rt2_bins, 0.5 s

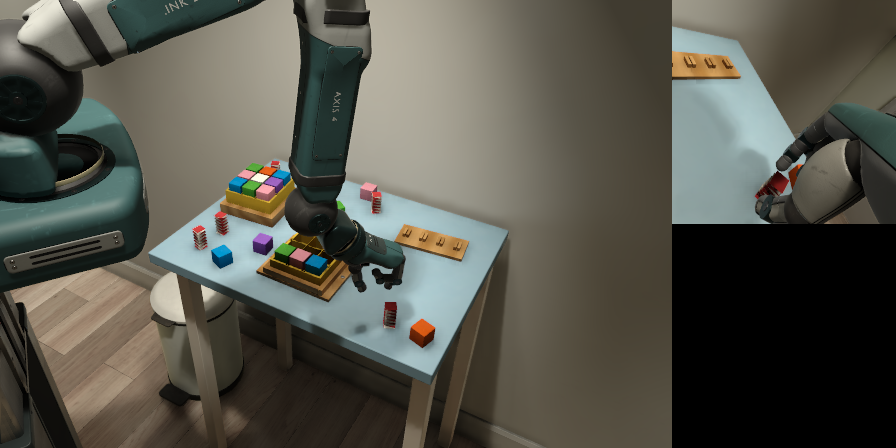R 493 -15 87, 6 17 -98, 95 -32 1, 17, tips 15 24 124, 15 70 125, 7 43 74. Base. Camera 103 -634 743, 36 72 -59, 90 -44 2

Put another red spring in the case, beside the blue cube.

0 139 105 129 136 127 105 209 128 128 128 128 128 128 128 128 128 128 128 128
